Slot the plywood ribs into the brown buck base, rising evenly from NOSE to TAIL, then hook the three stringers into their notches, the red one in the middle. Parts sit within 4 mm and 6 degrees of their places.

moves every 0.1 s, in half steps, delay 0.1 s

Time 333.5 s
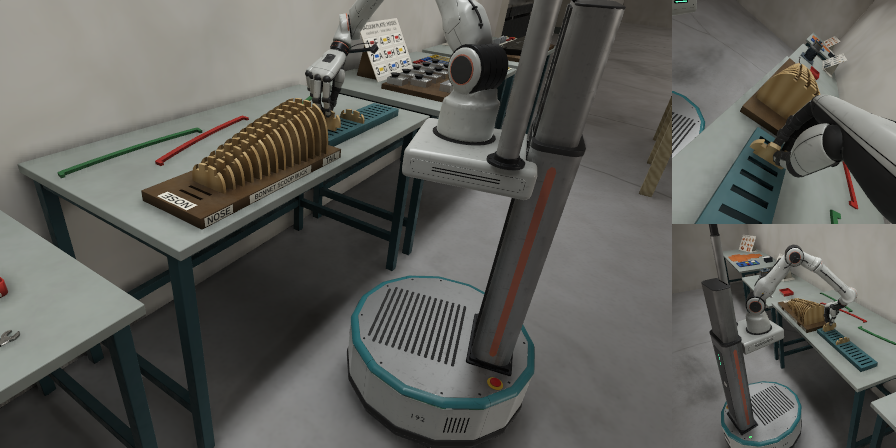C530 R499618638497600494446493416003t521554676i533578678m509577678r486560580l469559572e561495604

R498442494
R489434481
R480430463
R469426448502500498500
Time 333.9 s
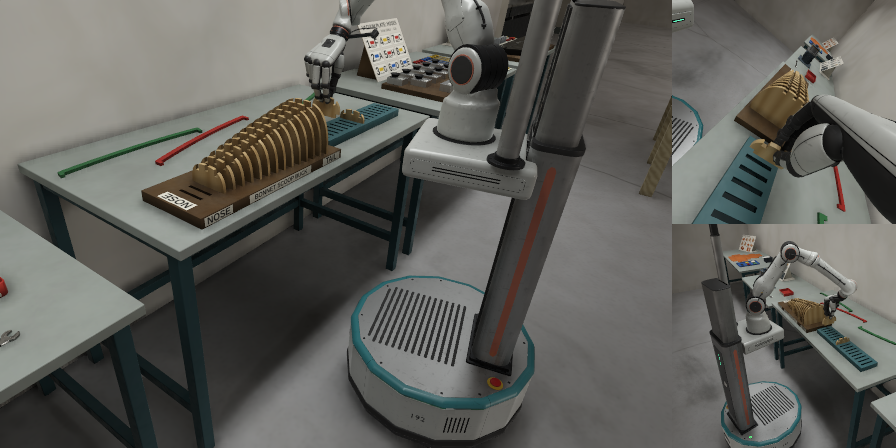C530 R497605635497600494446493416003t521554676i533578678m509577678r486561579l469559572e564490599

R463426440
R458424434
R458426432500500500500
R456428430
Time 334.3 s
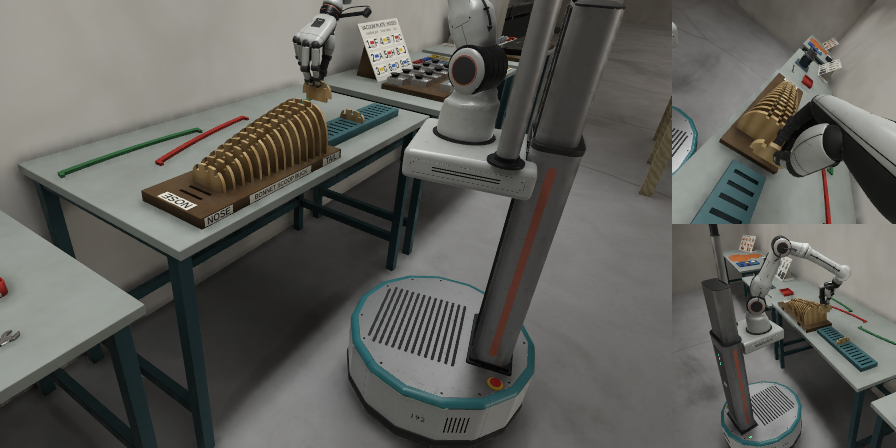C530 R489589621498600496446496416003t521554676i533578678m509577678r486561579l469559572e567483587

R454434426500502500500
R449450419
R445470413500500500500
R443496411
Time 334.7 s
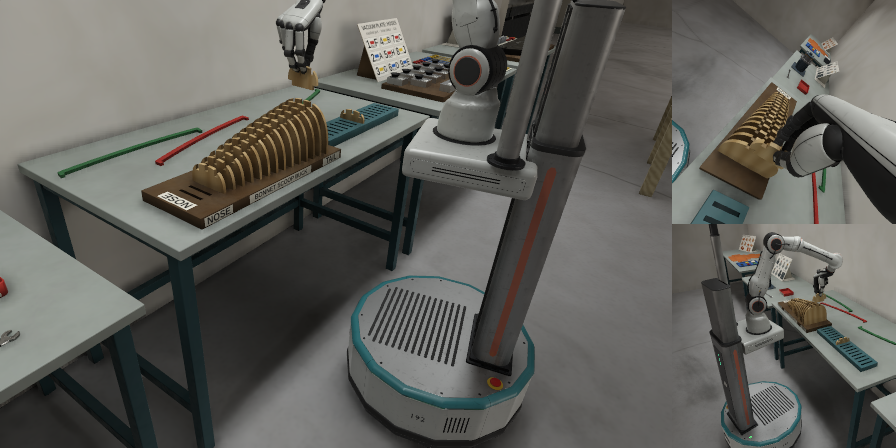C530 R478577604499600497445497417003t521554676i533578678m509577678r486561579l469559572e569479577

R443512411500500502500
R443520411
R443522411500500502500
R443522413502500502500
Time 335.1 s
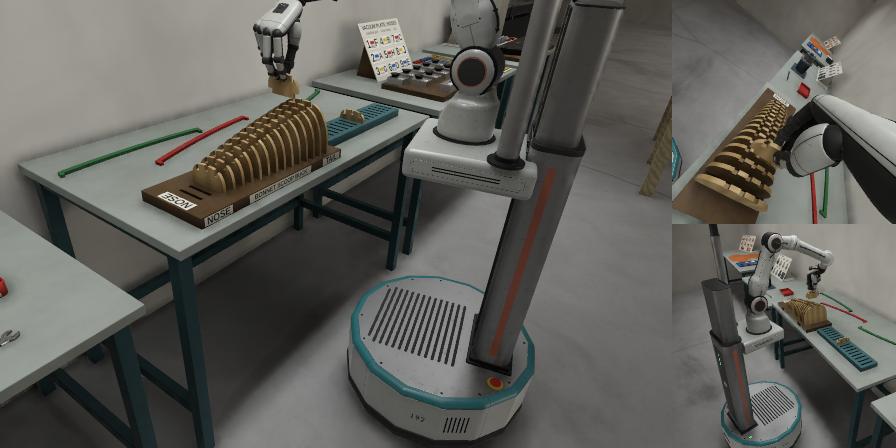C530 R465579584501600498445499416003t521554676i533578678m509577678r486561579l469559572e565479572

R443522411
R443522411
R443522411500500504500
R445522411
